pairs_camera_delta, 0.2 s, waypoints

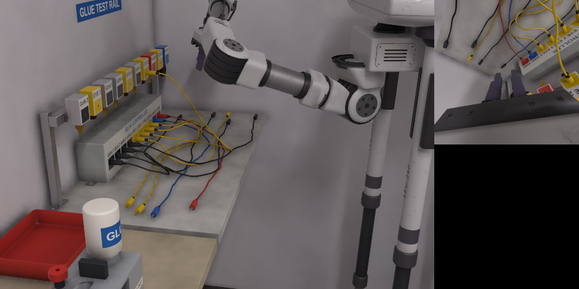R -44 -249 1627, -26 78 58, -73 24 -65, 21. Base. Camera 573, -1 -93 -36

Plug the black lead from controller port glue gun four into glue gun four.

position x=+48 y=+17 z=+37 rotation rx=+0.6 ry=+11.9 rz=+4.6 | base forward=+0 left=+0 turn_left=+0.0
